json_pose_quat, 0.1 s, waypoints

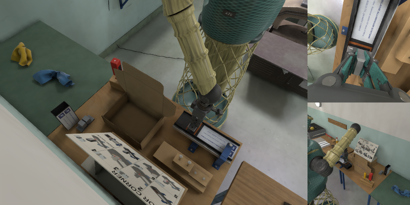R 624 83 145, 1 -3 -100, 99 -10 1, 18. Base. Camera 1102 125 988, -46 -27 -84, -51 86 0
{"arm": {"position": [0.624, 0.083, 0.145], "rotation": [0.015, 0.742, 0.670, -0.006], "gripper": 0.018}, "base": [0.000, 0.000, 0.000]}

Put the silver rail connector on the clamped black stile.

{"arm": {"position": [0.622, 0.086, 0.125], "rotation": [0.036, 0.745, 0.666, -0.011], "gripper": 0.000}, "base": [0.001, 0.000, -0.001]}
